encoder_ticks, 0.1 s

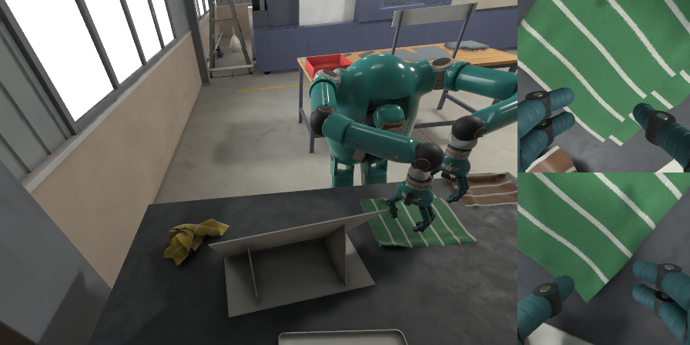R joints 93 38 -73 66 94 -87 6, 569 -103 100, -2 6 -100, 76 65 3, 49, tips 0 -34 145, 12 32 146, -12 33 146. L joints 96 43 -79 96 -89 82 -67, 467 59 99, 5 -1 -100, -76 -64 -3, 50, tips 0 34 145, 12 -33 146, -12 -33 146. Torso joints 479. Base. Camera 1077 -518 720, -79 -2 -61, 4 100 -9
3104,2481,1214,2796,3114,1062,2119,49,0,-34,145,12,32,146,-12,33,146,3142,2542,1146,3145,1039,2982,1288,50,0,34,145,12,-33,146,-12,-33,146,479,0,0,2048

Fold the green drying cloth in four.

3106,2461,1221,2773,3118,1052,2020,49,0,-34,145,12,32,146,-12,33,146,3145,2541,1145,3194,1028,2979,1442,50,0,34,145,12,-33,146,-12,-33,146,479,0,0,2048
